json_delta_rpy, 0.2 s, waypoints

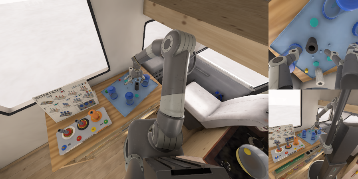R 598 101 146, -1 0 -100, 0 100 0, 75, tips 0 -50 176, 30 118 163, 0 48 178, -30 124 158. Base. Camera 11 152 898, 55 -2 -84, -5 -100 0

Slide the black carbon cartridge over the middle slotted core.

{"arm": {"position": {"x": 5.9, "y": -6.2, "z": -9.1}, "rotation": {"roll": -0.3, "pitch": -0.3, "yaw": -0.6}, "grip": 0.50, "thumb": {"thumb_x": 0.0, "thumb_y": 0.6, "thumb_z": 0.0}, "index": {"index_x": 0.0, "index_y": 3.0, "index_z": -3.0}, "middle": {"middle_x": 0.0, "middle_y": 0.4, "middle_z": 0.0}, "ring": {"ring_x": 0.0, "ring_y": 1.1, "ring_z": -1.0}}, "base": {"forward": 0.1, "left": 0.0, "turn_left": 0.0}}
